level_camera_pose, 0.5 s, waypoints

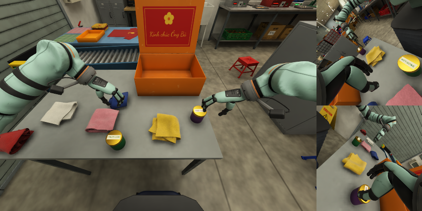R 209 328 243, -8 100 3, -94 -9 32, 46, tips 13 10 104, 18 69 105, 4 69 105. L -179 318 275, -2 100 0, -100 -2 2, 28, tips 13 -19 104, 17 -60 105, 4 -60 105. Base. Head 0 36. Camera 474, 0 77 64, 100 0 0
R552582311492600503406491532046t500500500i500500500m500500500 L455580319498600500400498502028t500500500i500500500m500500500 B500500500 E500500

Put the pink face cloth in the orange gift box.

R524592310483598500402483500046 L419593324517599500401517500028
